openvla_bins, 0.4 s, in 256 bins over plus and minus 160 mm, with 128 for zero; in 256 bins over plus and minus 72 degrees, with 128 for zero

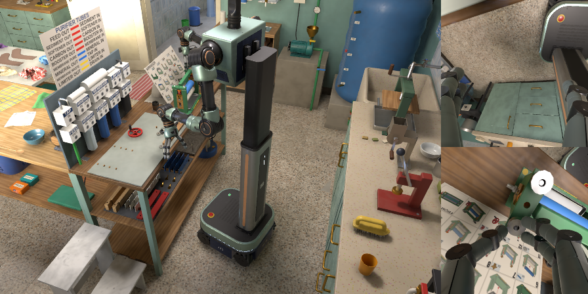R -240 -574 2429, 0 78 62, 27 60 -75, 17, tips 0 -18 146, 12 17 147, -12 16 147. L -247 24 1931, 21 93 30, 61 -36 71, 126, tips 0 75 145, 12 -74 147, -12 -74 147. Base. Camera 1293, -1 -78 -62

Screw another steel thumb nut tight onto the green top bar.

129 130 129 128 150 145 34 128 128 128 128 128 128 128 128 128 128 128 128 128 128 128 255 128 128 128 128 128 128 128 128 128 128 128 128
